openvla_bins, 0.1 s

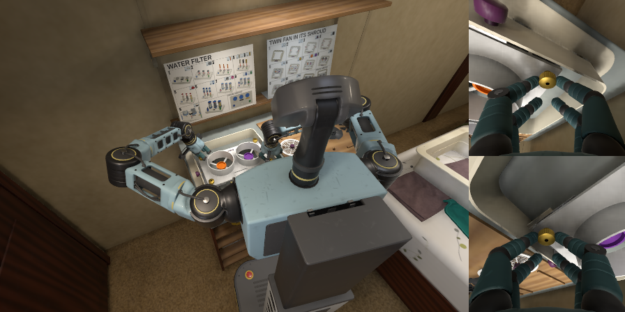R 171 3 1036, 14 44 89, -96 -16 23, 21, tips 19 -19 131, 19 18 131, -19 16 131, -19 -15 131. L -151 -9 1073, 28 44 85, -76 -44 48, 20, tips 19 19 131, 19 -17 131, -19 -15 130, -19 15 130. Base. Camera 828, -6 -69 -72

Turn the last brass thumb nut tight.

130 129 126 128 148 152 7 128 132 125 128 122 125 128 122 125 128 134 125 129 128 126 134 153 145 6 128 126 127 128 131 127 128 131 127 128 126 127 128 128 128
